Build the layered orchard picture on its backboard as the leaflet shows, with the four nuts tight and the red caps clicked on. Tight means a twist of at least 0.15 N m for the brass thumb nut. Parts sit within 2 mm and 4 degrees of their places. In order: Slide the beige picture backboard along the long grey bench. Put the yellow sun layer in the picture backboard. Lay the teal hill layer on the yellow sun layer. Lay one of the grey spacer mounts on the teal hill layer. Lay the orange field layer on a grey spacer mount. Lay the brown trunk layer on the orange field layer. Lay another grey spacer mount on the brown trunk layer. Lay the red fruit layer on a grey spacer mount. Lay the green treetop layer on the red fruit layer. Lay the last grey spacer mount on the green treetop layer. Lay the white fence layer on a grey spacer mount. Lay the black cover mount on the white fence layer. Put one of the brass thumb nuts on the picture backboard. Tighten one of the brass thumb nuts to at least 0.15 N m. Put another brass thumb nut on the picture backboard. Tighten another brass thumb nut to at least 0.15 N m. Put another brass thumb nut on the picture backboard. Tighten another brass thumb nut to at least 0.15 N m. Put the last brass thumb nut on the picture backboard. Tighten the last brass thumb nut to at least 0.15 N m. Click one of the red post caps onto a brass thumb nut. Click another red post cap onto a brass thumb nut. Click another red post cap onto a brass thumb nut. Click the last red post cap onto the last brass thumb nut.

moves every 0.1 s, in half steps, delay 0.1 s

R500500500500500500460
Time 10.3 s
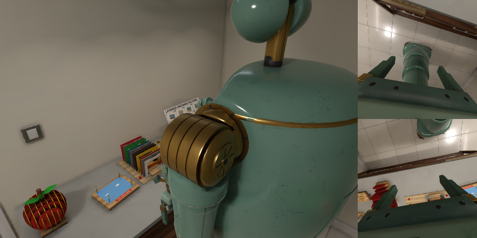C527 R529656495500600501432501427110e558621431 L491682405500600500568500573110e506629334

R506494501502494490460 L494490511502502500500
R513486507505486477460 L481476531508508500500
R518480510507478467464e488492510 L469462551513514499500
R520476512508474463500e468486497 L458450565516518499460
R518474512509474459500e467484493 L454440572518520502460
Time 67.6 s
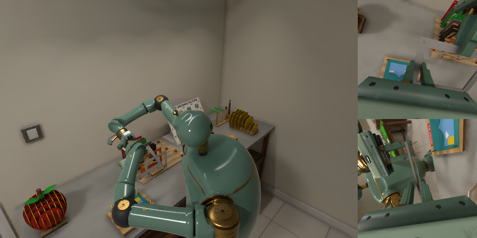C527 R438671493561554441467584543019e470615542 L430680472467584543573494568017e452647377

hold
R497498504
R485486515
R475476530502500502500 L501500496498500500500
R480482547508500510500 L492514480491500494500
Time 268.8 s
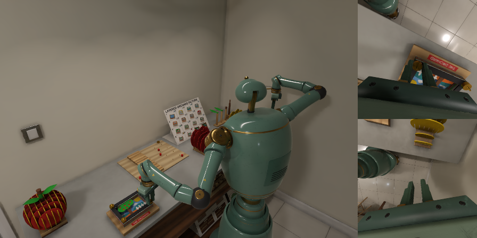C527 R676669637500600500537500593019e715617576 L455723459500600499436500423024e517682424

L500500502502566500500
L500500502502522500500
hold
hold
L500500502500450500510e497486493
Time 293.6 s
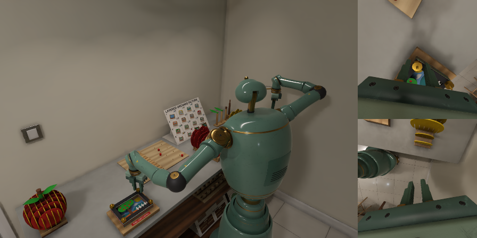C527 R676669637500600500537500593019e715617576 L436723480500600500595500469034e492667434

L500500500500384500500e498486498
L500500500500384500500
L500498500500382500500e498484498
L500498500500382500500
L500500500498384500500e498488500
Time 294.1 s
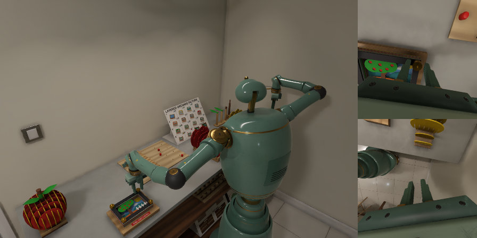C527 R676669637500600500537500593019e715617576 L436723480500600501560500580034e491660433

L500500500498384500500
L500498498500384500500e498488500
L500498498500384500500
L500498500500384502500e498488500
L500500500500400502466
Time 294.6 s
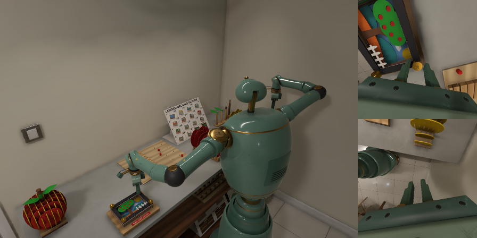C527 R676669637500600500537500593019e715617576 L436723480500600500455500589034e490657434

L500500500502482500500
L502500500500568498500e504510501
L502500500500608500500
L502500500500616500500e504516499
L502500500500616498500
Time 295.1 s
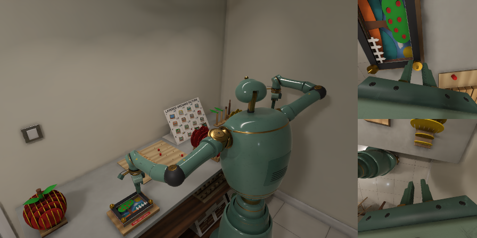C527 R676669637500600500537500593019e715617576 L435723480499600500481500598024e491659433

L502500500500614498500e502518502
L502500500500614500500
L502500500500614500500e504518501
L502500500500614498500
L500500500500616498500e504516501
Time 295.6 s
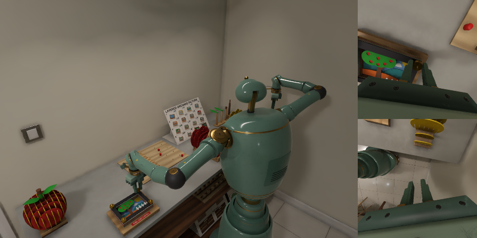C527 R676669637500600500537500593019e715617576 L435723480500600500571500570024e491662433

L500500500500616500500
L500500500500614500500e504520503
L500500500500614500500
L500500500500614498500e504518503
L500500500500614498500e503522505
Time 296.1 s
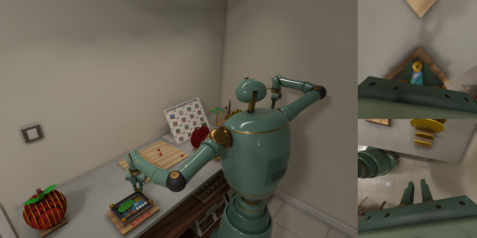C527 R676669637500600500537500593019e715616576 L436723480500600500595500468024e492666434

L500500500502614500500
L500500500502614500500e503520505
L500500500500614500500e505528507
L500500500500614500500
L500500500502614500500e505524507
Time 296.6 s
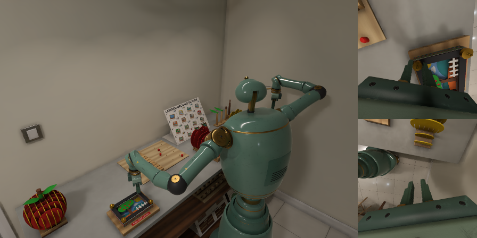C527 R676669637500600500537500593019e715617576 L436723480500600500504500400024e493673436

L500500500502614500500e504528509
L500500502500616500500e504528511
L500500502500616498500
L500500502502606498500e504524511
L502500502502564500500
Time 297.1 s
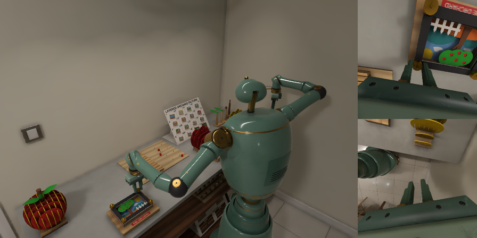C527 R676669637500600500537500593019e715617576 L435723480500600499413500451024e494680438

L502500502502522500500
hold
hold
L502500502500450500510e497488495
L502500502500400500500e496478491
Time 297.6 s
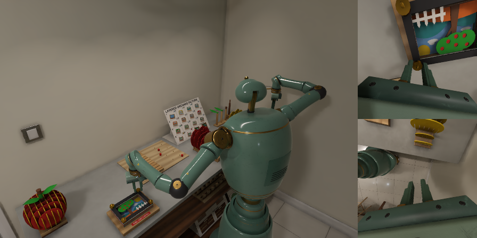C527 R676669637500600500537500593019e715617576 L435723480500600500405500468024e494681439

L500500500500382500500
L500498498500382500500e499474487
L500498498500382500500e497482493
L500498500500382502500
L500500500500384502500e495474493
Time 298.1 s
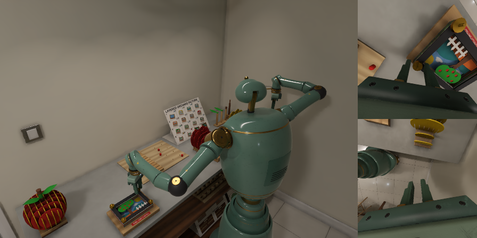C527 R676669637500600500537500593019e715617576 L436723480500600500492500400034e493672435

L500500500500384500500e497482495
L500498500500384500500
L500498500500384500500e497480495
L500500500500384500500e498488498
L500500498500382500500
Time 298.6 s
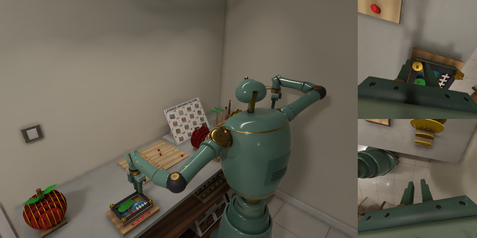C527 R676669637500600500537500593019e715617576 L436723480500600500586500449034e492667434

L500500498500384500500e494480499
L500498500500384500500e494484501
L500498500500384500500e496484499
L500500498500384500500e496484499
L500500498500384500500
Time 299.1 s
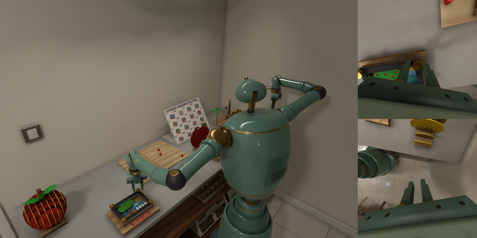C527 R676669637500600500537500593019e715617576 L436723480500600500589500545034e491663434

L500498500500382500500e498488500
L500498500500382500500
L500500498500384500500e498488500
L500500500500384500500
L500500500500384500500e496486501
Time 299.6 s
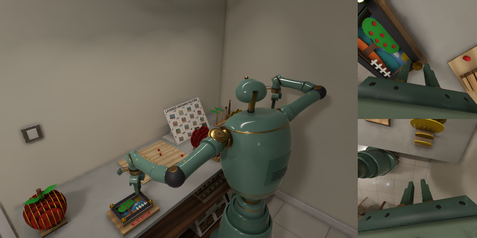C527 R676669637500600500537500593019e715616576 L435723480500600500487500599034e490658433

L500500500500384500500
L500498500500400500466e498490500
L502498500500482500500
L500500500500570500500e504512501
L500500500500610500500
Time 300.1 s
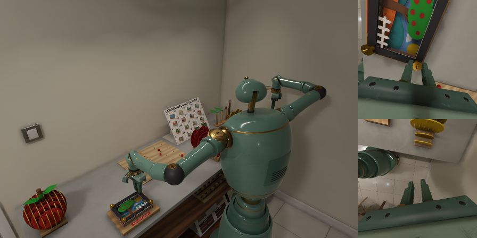C527 R676669637500600500537500593019e715617576 L435723480500600500433500575022e490657433

L500500500500618500500e504516501
L502500500500618500500
L502500500500616498500e504514499
L502500500500616498500
L500500500500616498500e504518501
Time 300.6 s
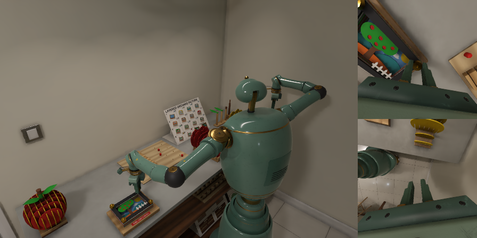C527 R676669636500600500537500593019e715617576 L435723480500600500527500596022e491660433

L500500500500616500500
L500500500502618500500e504518501
L500500500500618500500
L500500500500616500500e504516501
L500500500500616500500e504520503
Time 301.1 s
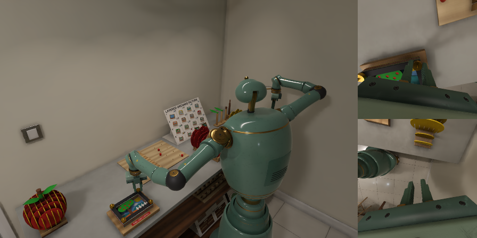C527 R676669637500600500537500593019e715617576 L436723480500600500598500517022e491664434

L500500500500616500500e503524505
L500500500500616498500
L500500500500616498500e503520505
L500500500500618500500
L500500500502618500500e505524505
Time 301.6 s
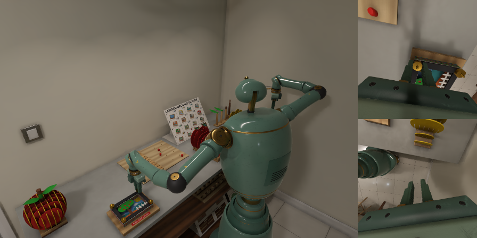C527 R676669637500600500537500593019e715617576 L436723480500600500550500413022e492670435

L500500500502616498500e505526507
L500500500500616500500e505524507
L500500500502616500500e505524507
L500500500502616500500e504526509
L500500502502616500500e502524511
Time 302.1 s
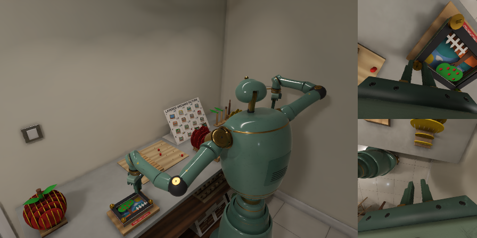C527 R676669637500600500537500593019e715617576 L436723480500600500453500412022e493676437

L502500502502608500500e504526511
L502500502500568500500
hold
hold
L502500500502500498500
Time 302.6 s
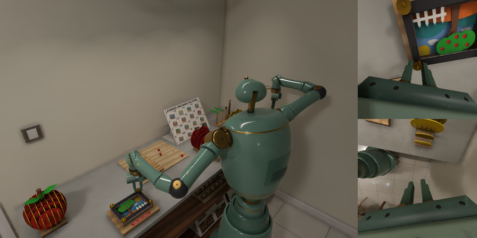C527 R676669637500600500537500593019e715617576 L435723480499600499406499467022e494680438

hold
hold
L502500502500450500512e496490497
L500500502500400500500e496478491
L500500500500382500500e496474489
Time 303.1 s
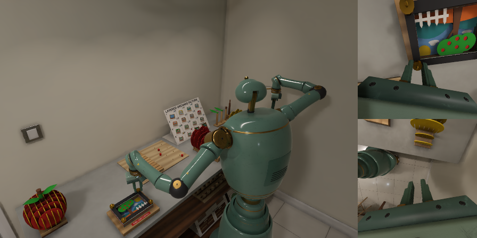C527 R676669637500600500537500593019e715617576 L436723480500600500411500454027e494680438

L500498498500382500500e496476491
L500498498500382500500
L500500500500382500500e498476491
L500498500500384500500e497482495
L500498500500384500500e497482495
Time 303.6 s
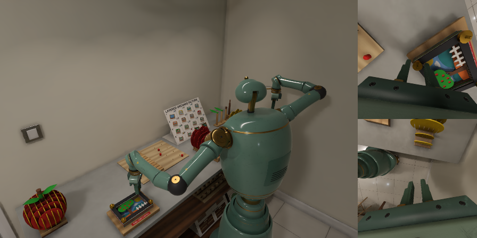C527 R676669637500600500537500593019e715617576 L435723480500600500504500400034e493672435

L500500500500384500500
L500500500500384500500e497480495
L500500498498384500500
L500498498498384500500e499482496
L500498500500384500500
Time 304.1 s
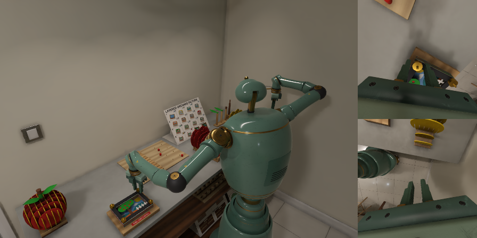C527 R676669637500600500537500593019e715617576 L435723480500600500595500470034e492666434

L500500500500382500500e498486498
L500500498500382500500
L500498500500384500500e498486498
L500498500500384500500
L500500500500384500500e498488500
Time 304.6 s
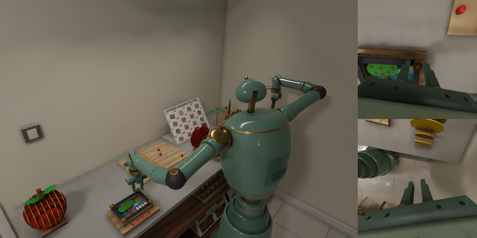C527 R676669637500600500537500593019e715617576 L435723480500600500569500573034e491661433

L500500500500384500500
L500500498500384500500e498488500
L500500498500384500500
L500498500500384500500e498484498
L500498500500384500500e496488501
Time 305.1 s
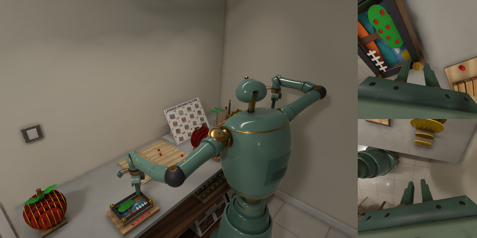C527 R676669637500600500537500593019e715616576 L435723480500600500475500597034e490658433

L502498500500400500466
L502500500500482500500e498498500
L500500500500570500500
Re500498500 L500500500500610500500e504516499
L500500500500618500500
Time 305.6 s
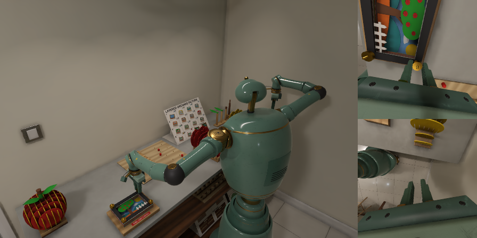C527 R676669637500600500537500593019e715617576 L436723480500600500441500581024e490656433

L500500500500618500500e502518502
L500500500500616498500
L500500500500616498500e502518502
L500500498500618500500
L500500500502618500500e504514499
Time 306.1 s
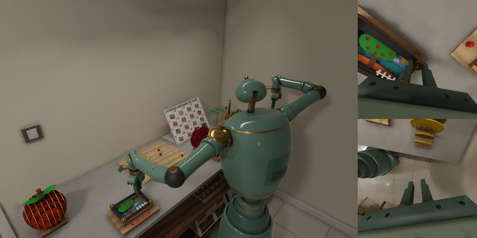C527 R676669637500600500537500593019e715616576 L435723480500600500557500582024e491661434

L500500498500616500500e504518501
L500500500500616500500
L500500500500616500500e504520503
L500500500500616500500
L500500500500616500500e504518503
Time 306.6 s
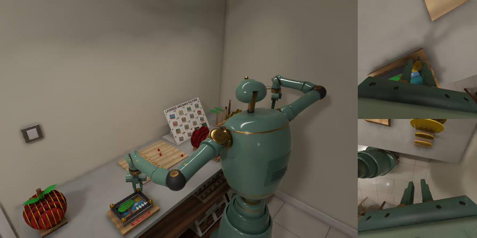C527 R676669637500600500537500593019e715616576 L436723480500600500599500485024e492666434

L500500500500616498500e503522505
L500500500500616498500
L500500500500616500500e503520505
L500500500502618500500
L500500500502618500500e505524505
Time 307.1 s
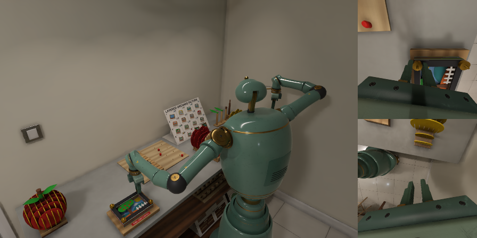C527 R676669637500600500537500593019e715616576 L436723480500600500530500405024e493671435

L500500500502616500500e507530508
L500500500502616500500
L500500500502616500500e504524509
L500500500502616500500e504528511
L500500502502608498500e504526511
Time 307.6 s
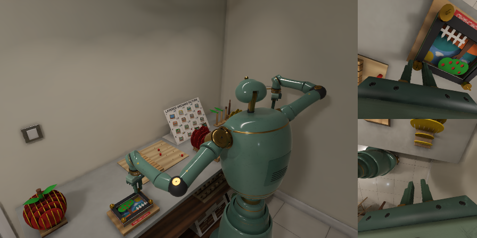C527 R676669637500600500537500593019e715616576 L436723480500600500435500424024e494677437

L500500502500568498500
hold
hold
hold
L502500500502450500510e501492494
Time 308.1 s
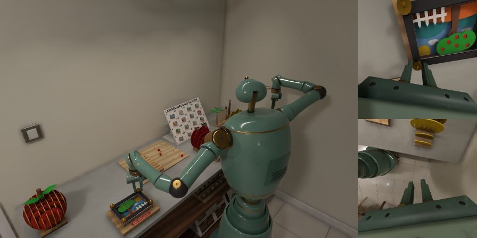C527 R676669637500600500537500593019e715616576 L435723480500600499406500467024e494680438

L502500500500400500500e500482490
L500500500500382500500
L500498500500382500500e496472489
L500498500500382500500e497480493
L500500500500384500500
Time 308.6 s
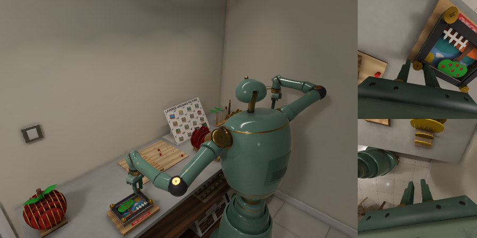C527 R676669637500600500537500593019e715616576 L436723480500600500460500408034e493675436

L500500500500384500500e497480493
L500500498500384500500
L500498500498384500500e497480495
L500498500498382500500
L500500500500382500500e499484496
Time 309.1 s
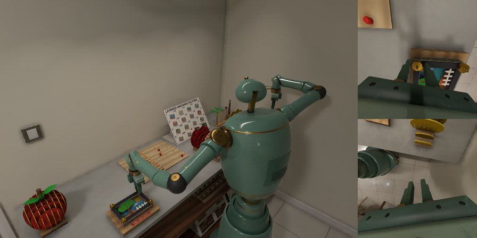C527 R676669637500600500537500593019e715616576 L436723480500600500573500432034e492667434

L500500498500384500500
L500498500500384500500e496486499
L500498500498384500500
L500500500500384500500e498486498
L500500498500384500500
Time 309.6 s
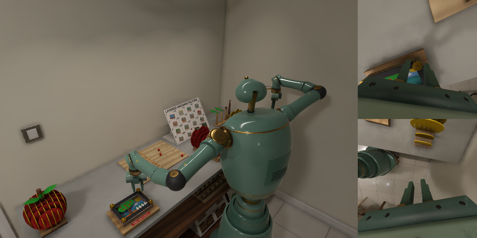C527 R676669637500600500537500593019e715616576 L435723480500600500593500537034e491663434

L500500498500384500500e498486498
L500498500500384500500
L500498500500382500500e498488500
L500500500500382500500
L500500498500384500500e498488500
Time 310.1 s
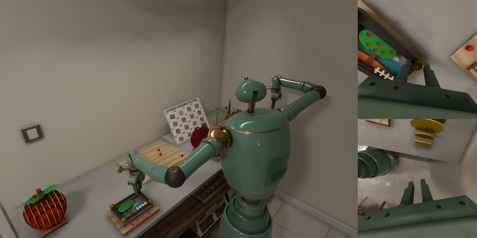C527 R676669637500600500537500593019e715616576 L435723480500600500519500598034e491660433

L500500498500384500500
L500498500500384500500e498488500
L502498500500400500466
L500500500500482500500
L500500500500572500500e500510500
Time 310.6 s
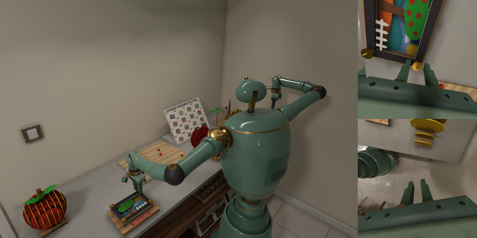C527 R676669637500600500537500593019e715616576 L436723480500600500422500563023e490655433

L500500500500610500500
Re500502500 L500500500500618500500e504518501
L500500500500618500500
L500500500500618500500e504518501
L500500500500618500500
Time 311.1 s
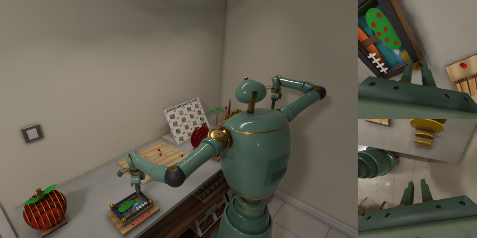C527 R676669637500600500537500593019e715617576 L436723480500600500503500600022e490659433

L500500500500616500500e502516502
L500500498500616500500
L500500500500616498500e504516501
L500500500500616498500
L500500500500618500500e504516501
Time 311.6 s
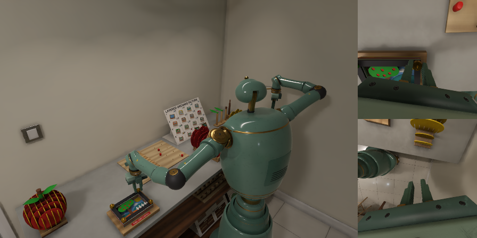C527 R676669637500600500537500593019e715617576 L436723480500600500591500540022e491663434

L500500500502618500500e504522503
L500500500502616500500e506522501
L500500500500616500500e504518503
L500500500500616500500e503520505
L500500500500616500500e503520505
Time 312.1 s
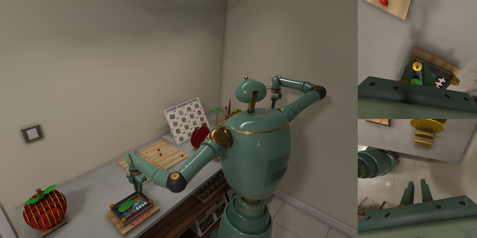C527 R676669637500600500537500593019e715617576 L436723480500600500568500427022e492669435

L500500500500618500500e503520505
L500500500500618498500e503522507
L500500500500616498500
L500500500502616500500e505524507
L500500500502616500500e506530509
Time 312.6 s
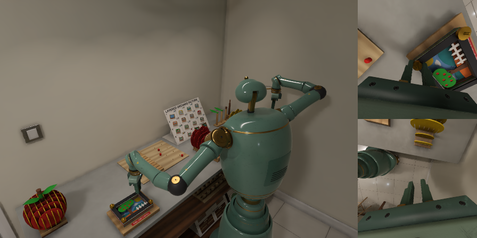C527 R676669637500600500537500593019e715617576 L436723480500600499475500403022e493673436

L500500502502616500500e504528511
L500500502502610498500e504526511
L500500502502568498500
L500500502502522500500
hold
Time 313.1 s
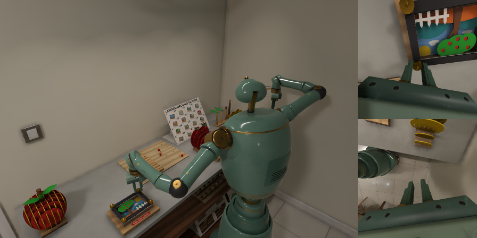C527 R676669637500600500537500593019e715617576 L436723480500600500406500466022e494680438

hold
L500500500500458500512
L500500500500416500500e498482491
L500500500500402500500
L500498500500402500500e497482493
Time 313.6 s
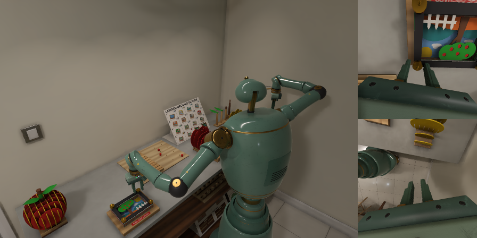C527 R676669637500600500537500593019e715617576 L436723480500600500420500439034e494678437

L500498500500402500500
L500500500500402502500e500482492
L500500500500404502500
L500498498500404500500e497482495
L500498498500402500500e499486496
